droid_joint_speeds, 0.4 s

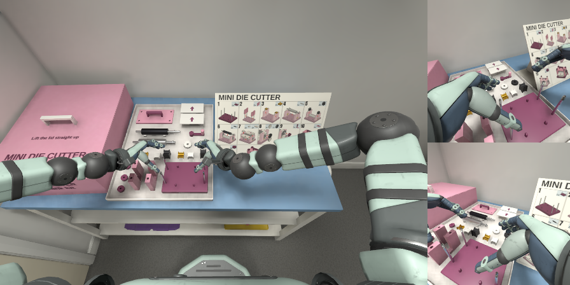R joints 93 26 54 113 1 39 -17, 474 57 165, 0 71 -71, 100 0 1, 81, tips 13 -11 103, 18 89 104, 3 90 105, -10 90 102. L joints 106 65 35 116 -4 7 -41, 476 188 159, 0 -68 -74, -100 1 0, 81, tips 12 10 103, 18 -86 105, 4 -90 106, -10 -90 102. Torso joints 839. Base. Head 0 55. Camera 128 6 742, 58 -1 -82, -1 -100 0

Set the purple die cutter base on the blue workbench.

[0.00, -0.02, 0.01, -0.01, 0.02, 0.00, 0.01, 0.00, 0.000, 0.000, 0.000, 0.000, 0.000, 0.000, 0.000, 0.000, 0.000, 0.000, 0.000, 0.000, 0.00, 0.01, 0.00, -0.01, 0.00, -0.02, 0.00, 0.00, 0.000, 0.000, 0.000, 0.000, 0.000, 0.000, 0.000, 0.000, 0.000, 0.000, 0.000, 0.000, 0.000, 0.000, -0.001, -0.001, 0.00, 0.00]
